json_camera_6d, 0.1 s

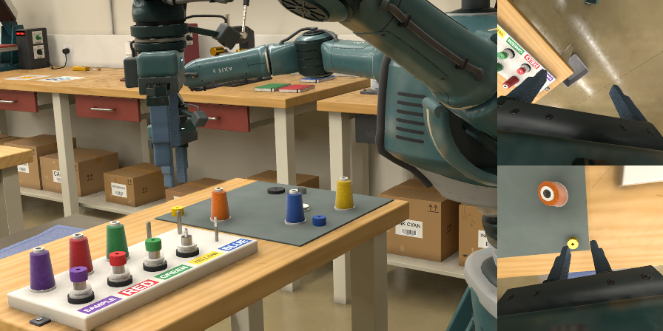R -150 28 1698, 5 98 22, -50 21 -84, 35. L -101 -24 1033, 5 97 22, 0 22 -98, 110. Base. Camera 479, -5 -97 -22
{"right": {"position": [-0.150, 0.028, 1.698], "rotation": [0.862, 0.070, -0.502, -0.505, 0.209, -0.838], "gripper": 0.035}, "left": {"position": [-0.101, -0.024, 1.033], "rotation": [0.999, -0.048, -0.008, 0.002, 0.221, -0.975], "gripper": 0.110}, "base": [0.000, 0.000, 0.000]}

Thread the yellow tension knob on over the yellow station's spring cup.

{"right": {"position": [-0.153, 0.048, 1.728], "rotation": [0.899, 0.053, -0.435, -0.436, 0.214, -0.874], "gripper": 0.035}, "left": {"position": [-0.101, -0.024, 1.033], "rotation": [0.999, -0.049, -0.009, 0.002, 0.221, -0.975], "gripper": 0.110}, "base": [0.000, 0.000, 0.000]}
